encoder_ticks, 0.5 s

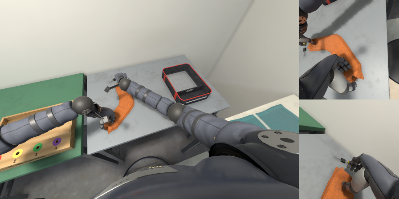R joints 43 -2 -49 61 -8 -46 47, 702 51 31, 36 7 -93, 91 18 36, 44, tips 15 17 125, 21 76 125, 4 76 126, -13 77 122, -27 78 109. L joints 59 48 -83 117 59 -72 24, 403 150 31, -27 28 -92, -64 67 39, 44, tips 15 -17 124, 21 -76 125, 4 -76 125, -13 -76 122, -27 -78 109. Torso joints 705. Head -15 55. Camera 120 -18 606, 55 -15 -82, -26 -97 0
2541,2029,1487,2743,1961,1527,2578,44,15,17,125,21,76,125,4,76,126,-13,77,122,-27,78,109,2722,2592,1101,3382,2714,1227,2322,44,15,-17,124,21,-76,125,4,-76,125,-13,-76,122,-27,-78,109,705,1879,2674

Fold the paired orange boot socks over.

2642,2034,1462,2711,2150,1422,2498,44,15,17,125,21,75,126,4,76,125,-13,76,121,-27,79,109,2675,2695,1121,3468,2647,1351,2330,44,15,-17,124,21,-76,125,4,-76,125,-13,-77,122,-27,-79,109,706,1879,2673
